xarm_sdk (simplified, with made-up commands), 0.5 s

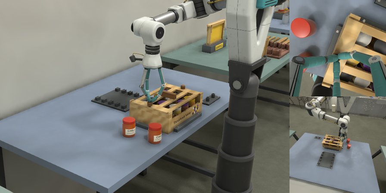R 383 50 129, 0 1 -100, -12 -99 -1, 3, tips 0 -6 198, 9 1 198, -9 2 198. Base. Camera -561 1389 800, 55 -75 -37, -80 -60 3
arm.set_servo_cartesian([383.4, 50.4, 128.8, -179.7, -0.2, -6.9])
arm.set_gripper_position(15)
arm.move_thumb(0.0, -5.5, 197.5)
arm.move_index(8.8, 1.4, 197.9)
arm.move_middle(-9.0, 2.1, 197.7)
base.move(0.0, 0.0, 0.0)

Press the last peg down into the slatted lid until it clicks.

arm.set_servo_cartesian([383.3, 50.0, 146.7, -180.0, 0.2, -6.9])
arm.set_gripper_position(0)
arm.move_thumb(0.0, -1.8, 196.7)
arm.move_index(-2.5, -1.8, 194.9)
arm.move_middle(2.1, -0.8, 195.1)
base.move(-0.3, 0.1, 0.0)
